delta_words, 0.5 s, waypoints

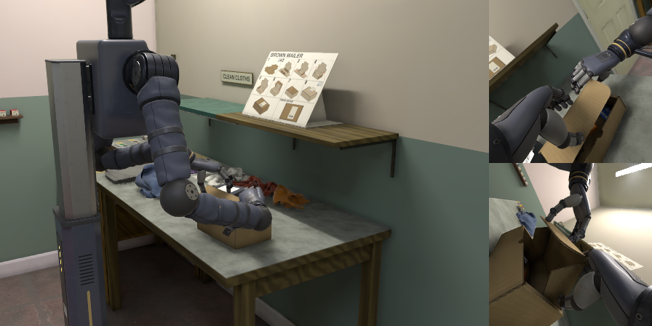R 26 533 1550, 19 56 80, -41 -70 59, 56, tips 15 10 124, 21 81 125, 4 80 125, -12 76 122, -27 78 109. L -90 490 1585, 29 96 3, -95 29 -9, 60, tips 15 -9 124, 21 -84 125, 4 -84 125, -13 -85 121, -28 -87 109. Base. Camera 651, 0 24 97, 100 0 0

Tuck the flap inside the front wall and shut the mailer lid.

R right 27 up 9 near 4 tipnear 5 ccw 3 tipleft 2 open 8t500495500i500506500m500507500r500508500l500508500 L right 1 down 18 away 3 tipright 3t500500500m500499500r500500500l500500500 B500500500
